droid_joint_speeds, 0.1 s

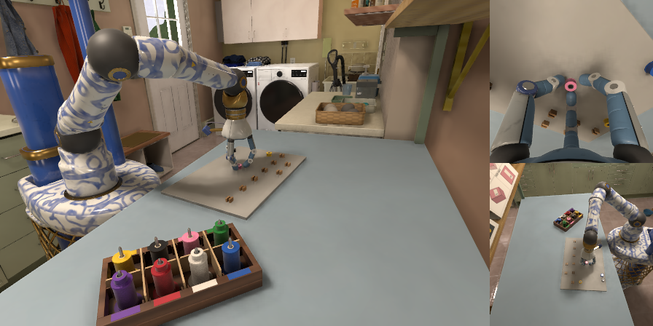R joints 8 52 77 105 -55 71 -13, 381 308 25, 0 0 -100, -17 99 0, 26, tips 0 -20 147, 19 11 147, -18 10 147. Torso joints 483. Base. Camera 876 -316 365, -55 74 -39, 81 58 -5

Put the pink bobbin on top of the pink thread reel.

[0.00, 0.00, 0.00, 0.00, 0.00, 0.00, 0.00, 0.88, 0.000, 0.014, 0.000, -0.013, -0.008, 0.000, 0.012, -0.008, 0.000, 0.000, 0.000, 0.000, 0.00]
